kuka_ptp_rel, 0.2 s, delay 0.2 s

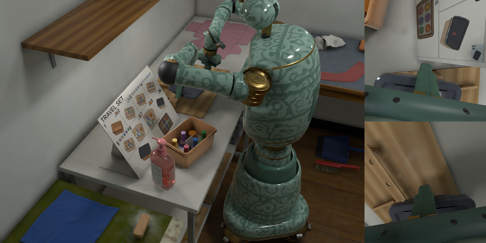R joints 115 39 -105 132 116 -97 48, 394 -139 905, 11 -3 -99, -96 26 -11, 0. L joints 115 20 -105 113 -130 112 -48, 456 98 912, 19 28 -94, 96 -26 11, 0. Torso joints 241. Base. Camera -84 1401 1898, 29 -72 -63, -93 -36 -2

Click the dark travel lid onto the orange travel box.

R: PTP_REL {A1 2.43, A2 -7.92, A3 0.31, A4 -0.49, A5 2.18, A6 1.73, A7 9.80}
R: GRIP(0.4)
L: PTP_REL {A1 1.63, A2 5.50, A3 -0.75, A4 4.87, A5 -0.52, A6 -1.06, A7 -3.89}
